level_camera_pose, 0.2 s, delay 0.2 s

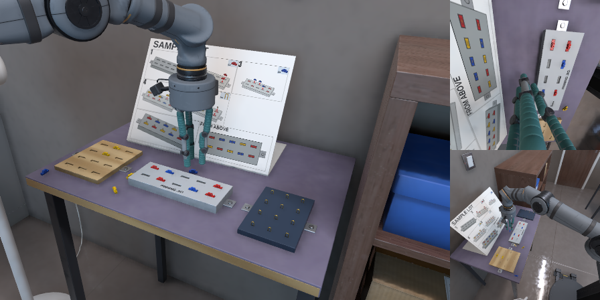R -59 398 714, 1 100 1, 36 1 -93, 26. Base. Camera 441, 2 46 89, 100 -4 0
R485600429501600501536501407026 B500500500

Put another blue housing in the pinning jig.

R485602429501600501535501406015
